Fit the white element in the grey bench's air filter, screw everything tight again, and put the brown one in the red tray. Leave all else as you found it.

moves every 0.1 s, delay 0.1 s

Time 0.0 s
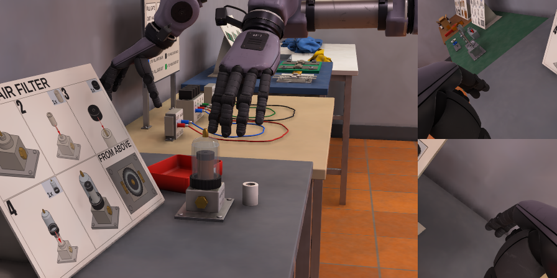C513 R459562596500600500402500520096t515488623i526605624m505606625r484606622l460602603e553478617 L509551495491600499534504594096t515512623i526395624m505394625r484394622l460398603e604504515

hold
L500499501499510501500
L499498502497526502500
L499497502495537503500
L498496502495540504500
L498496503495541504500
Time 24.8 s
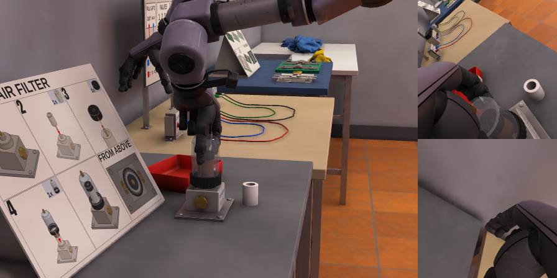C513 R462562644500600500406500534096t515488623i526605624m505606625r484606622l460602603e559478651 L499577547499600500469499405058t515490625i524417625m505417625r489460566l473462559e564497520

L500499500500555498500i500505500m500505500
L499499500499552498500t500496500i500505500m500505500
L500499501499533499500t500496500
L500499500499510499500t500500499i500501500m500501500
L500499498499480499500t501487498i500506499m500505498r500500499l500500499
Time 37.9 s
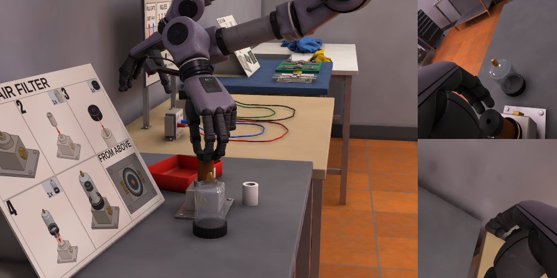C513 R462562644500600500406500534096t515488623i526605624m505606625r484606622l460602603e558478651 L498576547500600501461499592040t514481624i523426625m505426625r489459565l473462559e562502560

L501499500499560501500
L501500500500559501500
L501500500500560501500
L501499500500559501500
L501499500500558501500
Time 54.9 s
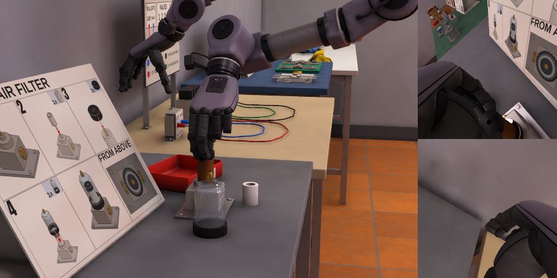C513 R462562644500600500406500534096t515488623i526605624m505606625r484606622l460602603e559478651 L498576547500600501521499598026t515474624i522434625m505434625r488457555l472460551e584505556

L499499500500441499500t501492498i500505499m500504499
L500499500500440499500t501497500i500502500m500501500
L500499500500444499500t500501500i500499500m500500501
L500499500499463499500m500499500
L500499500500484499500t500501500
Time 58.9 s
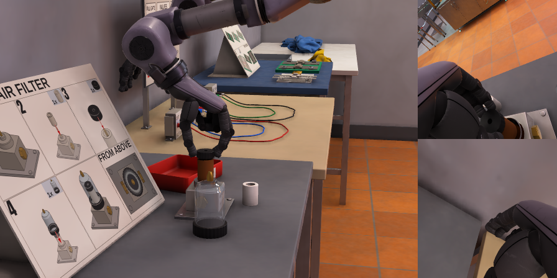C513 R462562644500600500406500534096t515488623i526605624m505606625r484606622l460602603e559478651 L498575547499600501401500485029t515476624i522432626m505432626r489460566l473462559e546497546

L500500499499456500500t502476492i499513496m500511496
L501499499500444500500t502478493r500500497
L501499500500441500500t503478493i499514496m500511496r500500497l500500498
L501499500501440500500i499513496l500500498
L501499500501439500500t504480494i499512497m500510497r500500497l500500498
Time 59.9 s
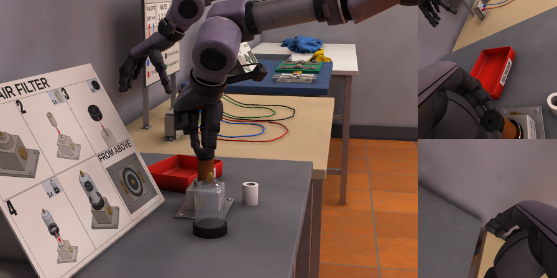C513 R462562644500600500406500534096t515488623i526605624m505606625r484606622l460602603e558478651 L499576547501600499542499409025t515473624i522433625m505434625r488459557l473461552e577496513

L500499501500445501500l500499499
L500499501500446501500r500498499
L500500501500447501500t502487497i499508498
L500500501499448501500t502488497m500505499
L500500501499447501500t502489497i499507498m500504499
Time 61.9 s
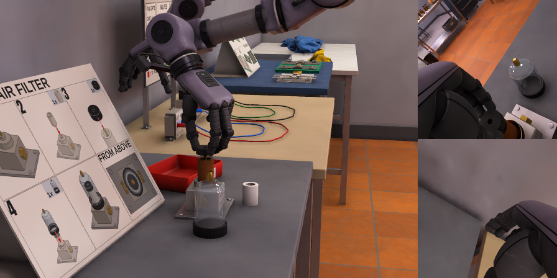C513 R462562644500600500406500534096t515488623i526605624m505606625r484606622l460602603e558478651 L498574547500600500425500566026t516474624i522433626m505434625r488457556l472460551e556501558

Lt501487497m500505499
L500500500500501500500
L501491500500509500500
L502481499500519500500
L512481492500529500500
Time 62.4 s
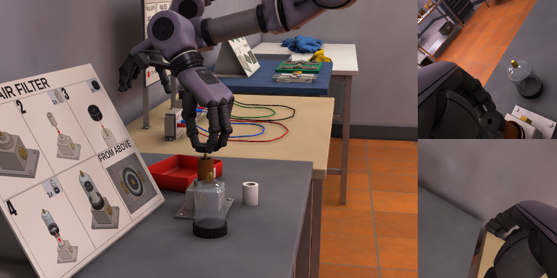C513 R462562644500600500406500534096t515488623i526605624m505606625r484606622l460602603e558478651 L498571547500600500431500572026t515474624i522433626m505433625r488457556l472460551e557501559

L523490484500534500500t501489497
L533504477500539500500
L534516476500543500500
L531527479499545500500
L526535482499545500500
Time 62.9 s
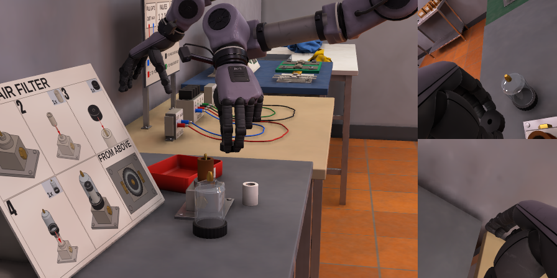C513 R462562644500600500406500534096t515488623i526605624m505606625r484606622l460602603e558478651 L511572538500600501490499599026t515474624i522433626m505434625r488457556l472460551e583505552

L520541487500545501500
L514545490500545501500
L509546494500543501500
L505544496500538500500
L503534498501526500500
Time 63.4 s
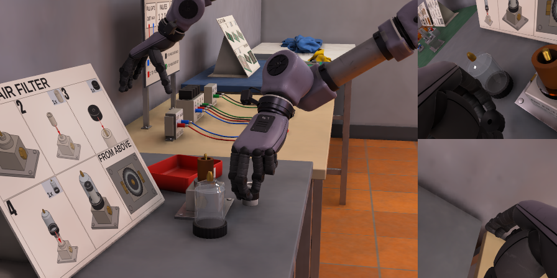C513 R462562644500600500406500534096t515488623i526605624m505606625r484606622l460602603e558478651 L518593533500600499561501579026t515474624i522433626m505434625r488457556l472460551e602503542

L502523499t500489498i500506498m500504498
L500511501t500496499i500503499m500502499
Lt501500500i500499500m500499500
L500501500t501500500
Lt500501500i500499500m500499500
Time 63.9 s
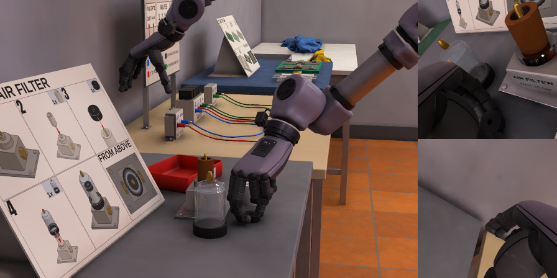C513 R462562644500600500406500534096t515488623i526605624m505606625r484606622l460602603e558478651 L519601533500600500573500568028t515475624i522432625m505433625r488457556l472460551e600503539

Li500499500m500499500
Lt500502500i500498500m500497500
Lt500506500i501493500m500493500r500501502l500501502
Lt500508500i501492500m500492500r500501505l500501504
Lt500505500r500501505l501502505
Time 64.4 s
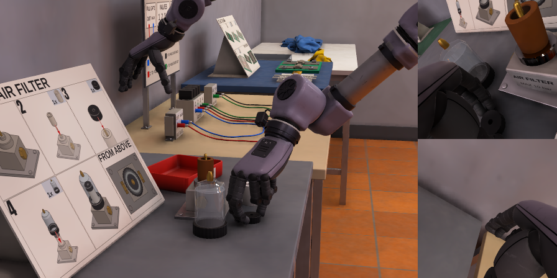C513 R462562644500600500406500534096t515488623i526605624m505606625r484606622l460602603e558478651 L519601533500600500573500568034t515478624i523429626m505429625r488457556l472460551e600503539

Li500498500r500501505l500502505
L500492500t500501500i500499500m500499500r500501505l500501504
L500479500r500501504l500500503
L500467499500501500500r500501503
L500459499500503500500r500501502
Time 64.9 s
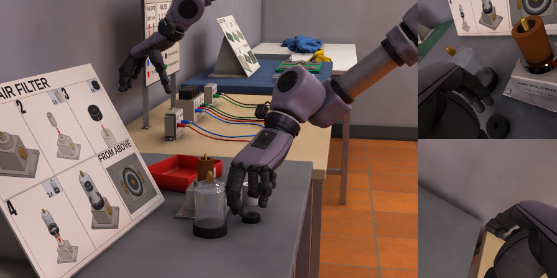C513 R462562644500600500406500534096t515488623i526605624m505606625r484606622l460602603e558478651 L519596533500600500573500568046t515483624i523423626m505423625r489459564l473462559e602502538

L500459500499512502500
L500465501499528504500
L499473502498539506500
L496475503497543507500
L493476506497544507500
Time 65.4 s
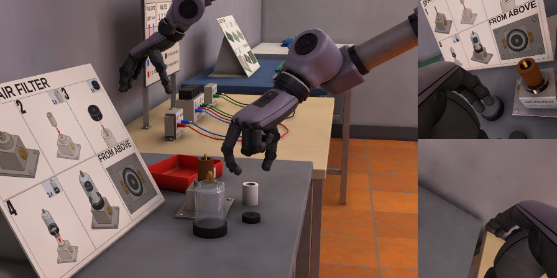C513 R462562644500600500406500534096t515488623i526605624m505606625r484606622l460602603e558478651 L518578533494600499594506534046t515483624i523423626m505423625r489460566l473462559e614496528

L491478508496544506500
L489480509495542506500
L487483510494540506500
L485486510493539506500
L484489513492539505500
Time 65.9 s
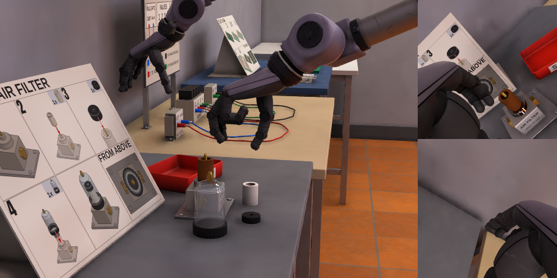C513 R462562644500600500406500534096t515488623i526605624m505606625r484606622l460602603e558478651 L513568537484599499593515467046t515483624i523423626m505423625r489460566l473462559e614489512

L483490515491541505500
L482494516490542505500
L480498515489542505500
L481504514488542505500
L485512512489537505500t500498500i500502500m500502500
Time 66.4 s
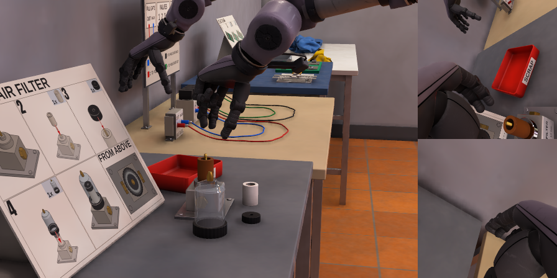C513 R462562644500600500406500534096t515488623i526605624m505606625r484606622l460602603e559478651 L504564544473596497547511412046t515483624i523423626m505423625r489460566l473462559e598488502

L491528507493524503500m500501500
L497541503t500492499i500504499m500504499r500500498l500500499
L500539501t500498500i500503500m500503500r500501500l500500501
L501529500t500496500i500505500m500505500r500500501
L500516500t500498500m500504500r500500501l500500501
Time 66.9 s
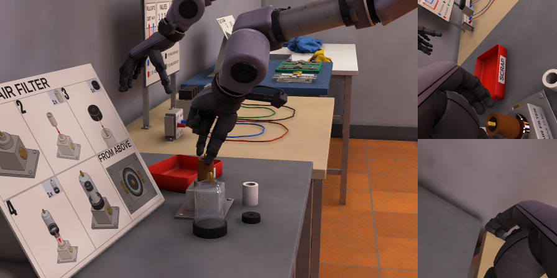C513 R462562644500600500406500534096t515488623i526605624m505606625r484606622l460602603e559478651 L499579548467594498512503401037t515479624i523427625m505427625r489460565l473462559e586495512

Lt500497500i500505500m500505500
Lt500497500i500505500m500505500
Lt500497500
Lt500497500
Lt500497500i500501500
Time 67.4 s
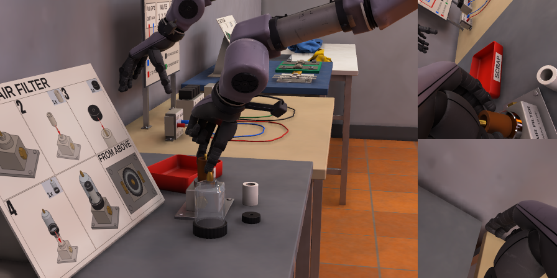C513 R462562644500600500406500534096t515488623i526605624m505606625r484606622l460602603e558478651 L499582548467594498513502401027t515475624i522433625m505433625r489460566l473462560e585496514

L500500499t500495499i500503499m500503499r500500499l500500499
L500500498t501489497i500506498m500506498r500500497l500500497
Lt501488497i499507498m500507497
Lt501488497i499507499m500507498r500500497
Lm500507498r500500497l500500498
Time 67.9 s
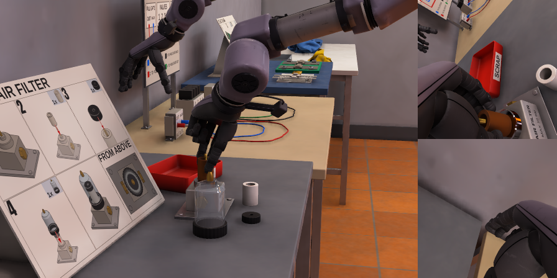C513 R462562644500600500406500534096t515488623i526605624m505606625r484606622l460602603e558478651 L499582547467594498513502401023t516473624i522435625m505435625r489460563l473462557e585496514

Lt501488497l500500498
L500493500t500489497r500500497l500500498
L500481500t500490498i500505498m500505498r500499497l500500498
L499468500t500492498l500499498
L500460500i500504499r500499497l500499498
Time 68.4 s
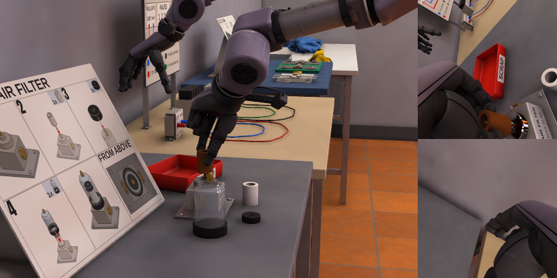C513 R462562644500600500406500534096t515488623i526605624m505606625r484606622l460602603e558478651 L499578547467594498513502401023t515473624i522436625m505435625r489460559l473462555e586495512

L498462505500502499500r500499498l500499498
L496472515500505499500t501489498i500505499l500499498
L491487529500508499500r500499499
L488496542500510499500r500499499l500499499
L487505548500512498500t501491498i500504499
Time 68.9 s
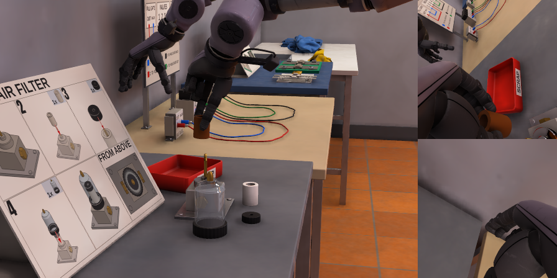C513 R462562644500600500406500534096t515488623i526605624m505606625r484606622l460602603e558478651 L497563555468595500505502400023t515473624i522436625m505435625r488458556l472461551e586493508

L486510550499513498500t501492498m500504499
L486516548499513498500t501493498i500503499m500503499
L487520548500513498500t500494498
L488525544500512499500t500494499r500500501
L489530541500512499500t500492498i500504499m500504498
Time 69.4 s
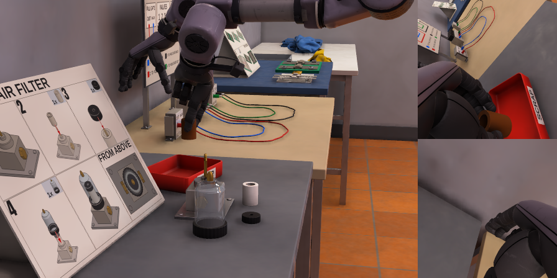C513 R462562644500600500406500534096t515488623i526605624m505606625r484606622l460602603e559478651 L490571580472596507482502402024t515474624i522435625m505435625r488457556l472460551e574503536

L491530535500511499500t501489498i500505499m500505498
L493525525500509500500
L496518515500506500500t501487497i500506498m500506498r500500499
L498509506500503500500t501488497
Lt501490498i500505499
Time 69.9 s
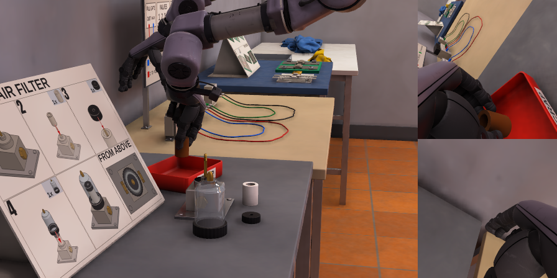C513 R462562644500600500406500534096t515488623i526605624m505606625r484606622l460602603e559478651 L486583594475596511467502406023t515473624i522436625m505435625r488457556l472460551e559502554

Lm500505499
L501500500
Lt501491498
Lt501493499i500504499m500504499
Lt500495499i500503499m500503499r500500501
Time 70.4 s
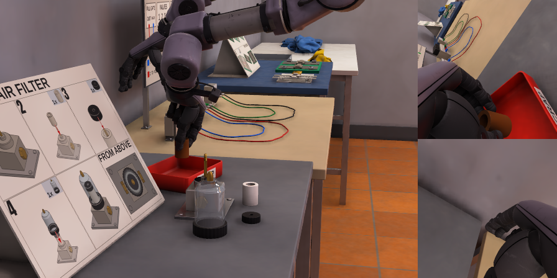C513 R462562644500600500406500534096t515488623i526605624m505606625r484606622l460602603e558478651 L486583594474596511467502406023t515473624i522435625m505435625r488457556l472460551e558502555

Lt500496499i500502499r500500502l500500501
Lt500497499m500502499r500501503l500501502
Li500501500r500501503l500501503
Lt500494499i500502500
L501502500t501490498i500504499m500504499l500500501
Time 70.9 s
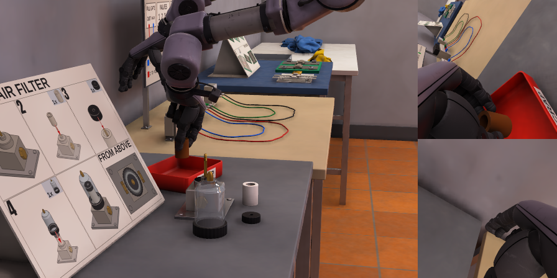C513 R462562644500600500406500534096t515488623i526605624m505606625r484606622l460602603e558478651 L486583594474596511467502406025t515475624i522435625m505435625r488458559l473461554e558502555

L501510500t501489498i500505499m500505499r500500498l500500499
L500520501t501490498m500506498r500499498l500499498
L499525501t500492498m500505498r500499498
L499525501t500494499i500504499m500504499
L500518500t500495499i500503499m500503499
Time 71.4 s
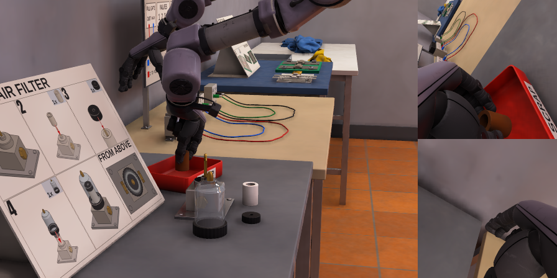C513 R462562644500600500406500534096t515488623i526605624m505606625r484606622l460602603e559478651 L486592594474596511467502406023t515473624i522435625m505435625r488457557l472460552e554500557

L501511500t500497499i500502499m500502499r500500501
L500505500t500498500i500501500m500501500r500500501
L500502500t500499500i500499500m500499500r500501500
Lt501500500r500500499
Lt500501500i500499500m500499500
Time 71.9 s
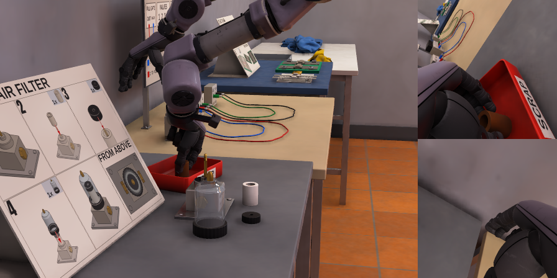C513 R462562644500600500406500534096t515488623i526605624m505606625r484606622l460602603e559478651 L486596594474596511467502406026t515475625i522435625m505434626r488458558l472460552e549498559

Li500499500m500499500
Lt500503500i500497500m500497500
Lt500506500i501492500m500493500r500501503l500501502
Lt500509500i501489500m500490500r500501505l500501504
Lr500501505l501502505
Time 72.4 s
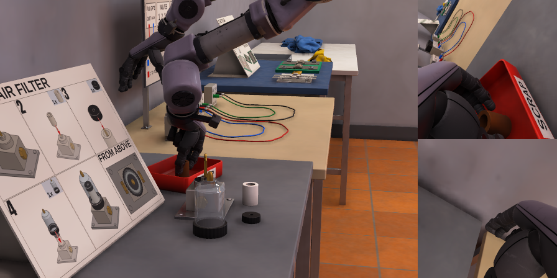C513 R462562644500600500406500534096t515488623i526605624m505606625r484606622l460602603e558478651 L487596594474596511467502406036t515479625i523429625m505429626r488458558l472461553e549498559

Lt500503500r500501505l500501504
L500498500t500499500i500501500m500501500r500501504l500501503
L500487500t500501500i500498500m500498500r500501503
L500473500t500502500l500500502
L501462499500499500500l500500501
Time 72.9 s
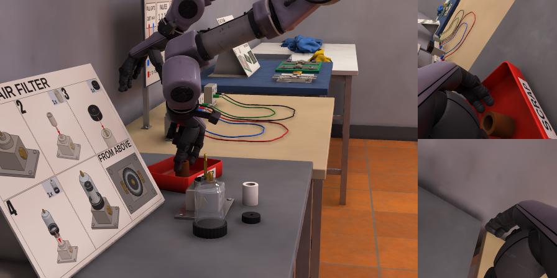C513 R462562644500600500406500534096t515488623i526605624m505606625r484606622l460602603e558478651 L487593594474596511467502406047t515484625i523422625m505423626r489460565l473462559e551499558

L502458497r500500501
L512467487500496500500
L522482474500493500500
L534494463500491500500
L537499459500490500500
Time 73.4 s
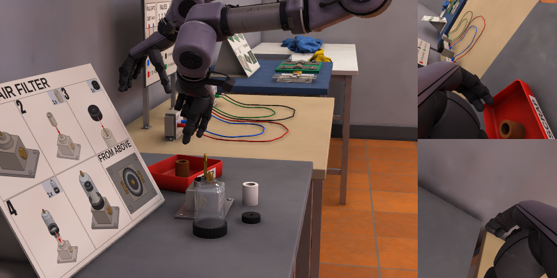C513 R462562644500600500406500534096t515488623i526605624m505606625r484606622l460602603e558478651 L493577587473596509474502404050t515486625i523421625m505421626r489460566l473462559e568504548

L539504457500490500500
L539508457501490501500
L540512457501489501500
L538515459500489501500
L532516465500491501500
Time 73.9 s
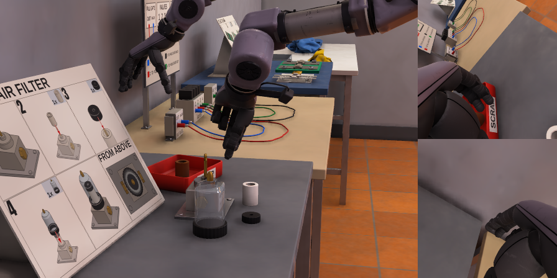C513 R462562644500600500406500534096t515488623i526605624m505606625r484606622l460602603e558478651 L513581566471596504492502400050t515486625i523421625m505421626r489460566l473462559e591501527

L524514473500493501500
L513509485
hold
hold
L500500501500500500500
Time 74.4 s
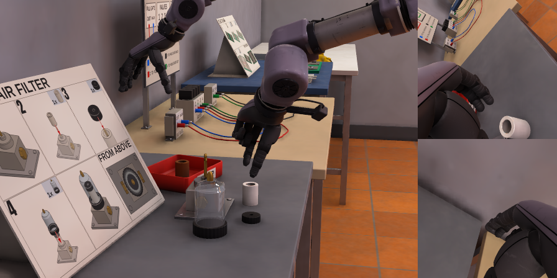C513 R462562644500600500406500534096t515488623i526605624m505606625r484606622l460602603e558478651 L521585556470595502500502400050t515486625i523421625m505421626r489460566l473462559e600496517

L500501500t500498500i500501500m500502500
L500509500t500495500i500505500m500505500
L499518500t500495500
L499524501t500498500i500501500m500501500
L499524500t500493499i500503500m500504499r500500499l500500499
L500518500t500498500r500501500l500501500
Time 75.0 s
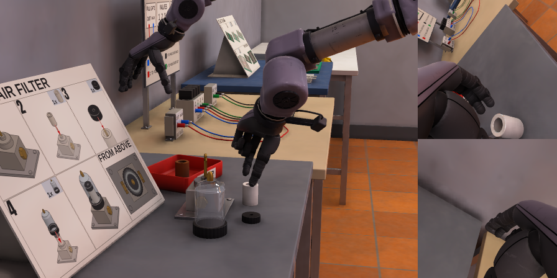C513 R462562644500600500406500534096t515488623i526605624m505606625r484606622l460602603e559478651 L521592557470595502500502400042t515481625i523425625m505425626r489460566l473462559e597498520

L501511500t500496500i500505500m500506500r500501500
Lt500497500i500505500m500504500r500500501l500500501
Lt500496500i500505500m500504500r500499500
Lt500496500i500505500m500504500
Lt500496500
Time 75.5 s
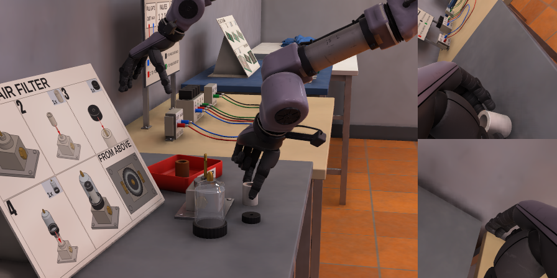C513 R462562644500600500406500534096t515488623i526605624m505606625r484606622l460602603e559478651 L521597556470595502500502400030t515476624i522431625m505432625r489460566l473463560e594499523

L500499500t500494499i500503499m500503499r500500499l500500499
L500488500500499500500t501488497i500505499m500506498r500500497l500500497
L499475499
L497461498500498499500i500506499m500507498r500500497l500500497
L493452497500496498500t500490498r500500497l500500498
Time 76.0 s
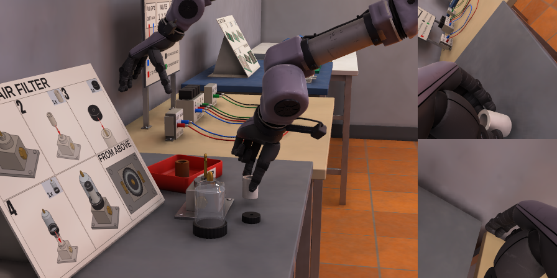C513 R462562644500600500406500534096t515488623i526605624m505606625r484606622l460602603e558478651 L521594557470595502501502400024t516472624i522434625m505433625r489460564l473462558e597498521

L486449495500495498500t500492498i500505499l500500498
L478451492501495498500t500491498m500506498r500500497l500500498
L467463487501496498500t500492498i500503499m500505498l500500498
L459478483500496498500t500493498m500504498r500499497l500499498
L461492485500496499500t500494499i500502500m500503499l500499498
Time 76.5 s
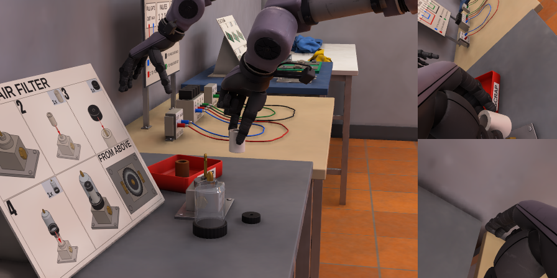C513 R462562644500600500406500534096t515488623i526605624m505606625r484606622l460602603e558478651 L512569553473596500508502400023t515473624i522435625m505434625r489460560l473462554e596492507

L468501488500497499500
L483504493t501492498i500503499m500504499r500499499l500499499
L493502497500499500500t501493499
Lt501495499i500502499m500503499
Lt500497499i500501500r500500501l500500501
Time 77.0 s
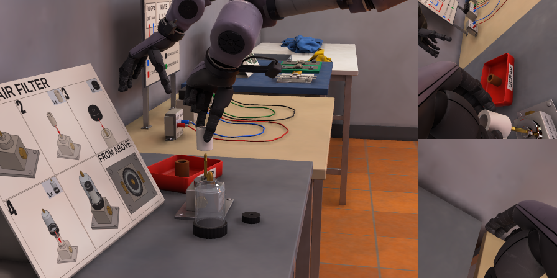C513 R462562644500600500406500534096t515488623i526605624m505606625r484606622l460602603e559478651 L499567548475597499512502401024t515473624i522435625m505434625r488458557l473461552e585492506

L500502500r500501502
L500512500t500496499l500500502
L500523501499500500500t500494499
L500529501t501493499i500502499m500504499
L500530501i500503499r500499499l500500499
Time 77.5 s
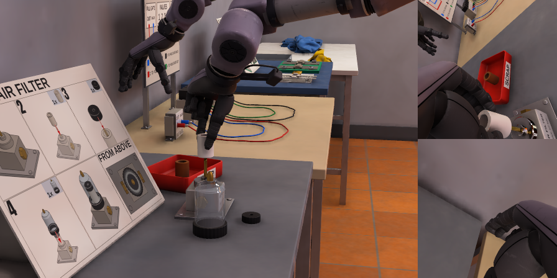C513 R462562644500600500406500534096t515488623i526605624m505606625r484606622l460602603e558478651 L499572547475597498513502401024t515474624i522435625m505434625r488459559l473461554e584493509

L500523500t501492498m500505498l500500498
L500515500i500504499r500499498l500499498
L500507500t500493498i500503499l500499498
L500503500
Lt500489498i500504499m500505499
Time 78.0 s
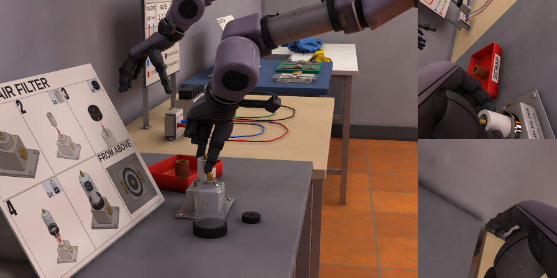C513 R462562644500600500406500534096t515488623i526605624m505606625r484606622l460602603e559478651 L499582548475597498513502401023t516473624i522435625m505435625r488458557l472460552e582497515

Lt501484496i500506499m500507498
Lt501487497i500505499m500506498r500500499
Lt500495499i500502499m500502499r500500499
L500501500t500501500i500499500m500499500r500500501
Lt500501500r500500501
Lt500501500i500499500m500499500
Lt500501500i500499500m500499500
L500498500t500503500i500497500m500497500
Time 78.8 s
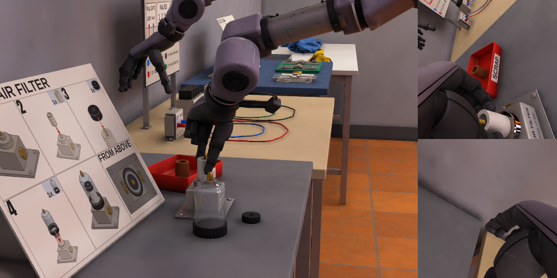C513 R462562644500600500406500534096t515488623i526605624m505606625r484606622l460602603e558478651 L499583548475597498513501401026t515475624i522434625m505433625r488458557l472460551e582497515

L500488500t500507500i501492500m500493500r500501502l500501502
L500476499500499500500t500510500i501489500m500490500r500501505l500501504
L501469498502492500500i501490500m500491500r500501505l500501504
L503468498504484499500r500501505l500501505
L509476494507473497500r500501504l500501504
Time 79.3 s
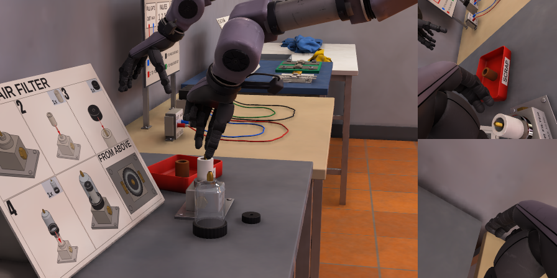C513 R462562644500600500406500534096t515488623i526605624m505606625r484606622l460602603e558478651 L499573547475597498520503402047t515485624i523422625m505422625r489459562l473461555e585494510

L514485489509465496500r500501503l500501503
L519496486510459496500l500501502
L520505485509458496500r500500501
L519512487508458496500
L516516487506459496500
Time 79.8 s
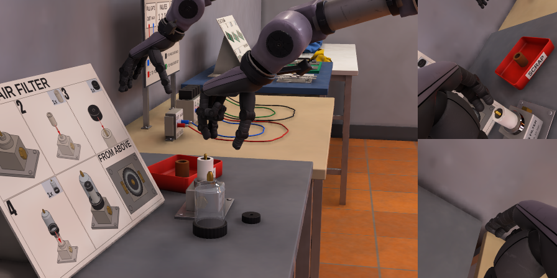C513 R462562644500600500406500534096t515488623i526605624m505606625r484606622l460602603e558478651 L508569541484599499575512435050t515486624i523421625m505421625r489460566l473463559e602490506

L515519489505459496500
L513521491505460497500
L511522493504461497500
L510524493503459496500
L509524494503459496500
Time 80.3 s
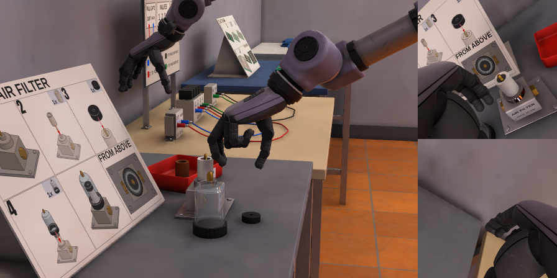C513 R462562644500600500406500534096t515488623i526605624m505606625r484606622l460602603e558478651 L515579536492600499600508500050t515486624i523421625m505421625r489460566l473463559e613494521

L508525494503458496500
L507524494502460496500
L505522496501463496500
L504516497500474497500
L501507499500488498500
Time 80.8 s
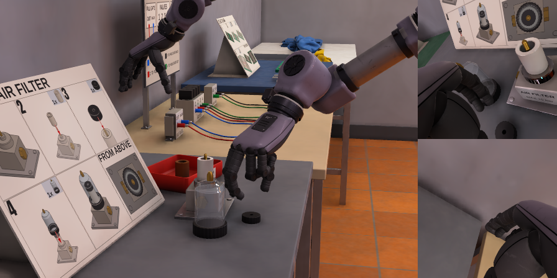C513 R462562644500600500406500534096t515488623i526605624m505606625r484606622l460602603e559478651 L519591533499600500577501564050t515486624i523421625m505421625r489460566l473463559e608500535

hold
L500500500
Lt500499500
L500506500t500496500i500504500m500504500
L500514500t500495500
L500519500t500498500i500500501m500501500
